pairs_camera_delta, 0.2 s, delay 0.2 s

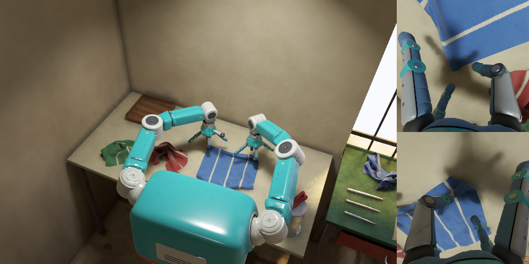R 274 107 1854, 2 71 71, 11 70 -70, 47, tips 0 -30 123, 96 0 108, 0 30 123, -94 0 111. L 51 51 1911, 0 71 71, 7 70 -71, 47, tips 0 30 124, 92 0 112, 0 -30 123, -96 0 108. Base. Camera 1460, 0 -71 -71

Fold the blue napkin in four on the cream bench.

R: position x=-8 y=+4 z=-25 rotation rx=-0.1 ry=-2.0 rz=-1.8 grip=+1 thumb thumb_x=+0 thumb_y=+0 thumb_z=+0 index index_x=+0 index_y=+0 index_z=+0 middle middle_x=+0 middle_y=+0 middle_z=+0 ring ring_x=-3 ring_y=+0 ring_z=-3 | L: position x=-2 y=+5 z=-26 rotation rx=+0.0 ry=-13.0 rz=-12.6 grip=+1 thumb thumb_x=+0 thumb_y=+0 thumb_z=+0 index index_x=+4 index_y=+0 index_z=-4 middle middle_x=+0 middle_y=+0 middle_z=+0 ring ring_x=+0 ring_y=+0 ring_z=+0 | base forward=+0 left=+0 turn_left=+0.0
